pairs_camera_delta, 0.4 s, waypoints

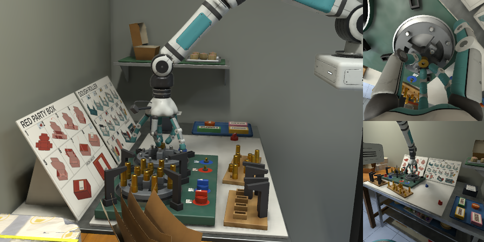R -66 66 1437, -2 97 24, 41 -21 89, 27, tips 0 -21 146, 90 -29 144, 12 17 145, -13 17 146, -90 -29 145. Base. Camera 525, 2 -97 -24

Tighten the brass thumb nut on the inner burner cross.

position x=+0 y=+0 z=+0 rotation rx=+0.5 ry=-48.2 rz=-11.7 grip=+2 thumb thumb_x=+0 thumb_y=-1 thumb_z=+1 index index_x=+19 index_y=-6 index_z=-13 middle middle_x=+1 middle_y=+1 middle_z=+1 ring ring_x=+0 ring_y=+0 ring_z=+0 little little_x=-21 little_y=-7 little_z=-14 | base forward=+0 left=+0 turn_left=+0.0
